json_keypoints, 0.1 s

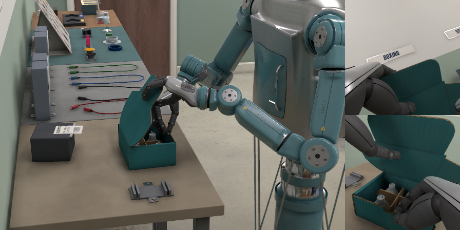R 464 -12 68, 8 54 -83, 100 -4 7, 0, tips 15 41 123, 20 53 125, 4 53 125. L 519 27 180, 69 -49 -53, -61 0 -79, 21, tips 17 -31 124, 25 -68 125, 3 -66 125. Base. Camera 880 1497 724, -26 -90 -36, -96 28 0
{"right": {"points": [453.7, -77.4, 167.7, 453.8, -11.7, 66.8, 473.7, -12.6, 68.3], "thumb": [15.0, 40.7, 123.4], "index": [19.6, 52.7, 125.2], "middle": [4.4, 53.2, 124.6]}, "left": {"points": [436.6, 86.8, 243.9, 506.6, 27.5, 164.0, 531.5, 27.4, 196.0], "thumb": [17.3, -31.5, 124.1], "index": [24.9, -68.1, 124.8], "middle": [3.2, -65.9, 124.6]}, "base": [0.0, 0.0, 0.000]}

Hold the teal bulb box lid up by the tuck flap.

{"right": {"points": [453.9, -77.4, 167.7, 453.7, -11.7, 66.8, 473.7, -12.5, 68.2], "thumb": [15.0, 39.7, 123.4], "index": [19.6, 53.7, 125.2], "middle": [4.4, 54.2, 124.6]}, "left": {"points": [439.8, 86.8, 232.0, 507.7, 27.6, 149.3, 536.7, 27.6, 186.7], "thumb": [15.7, -28.1, 124.8], "index": [20.7, -71.9, 124.4], "middle": [4.3, -66.9, 124.6]}, "base": [0.1, 0.0, 0.000]}
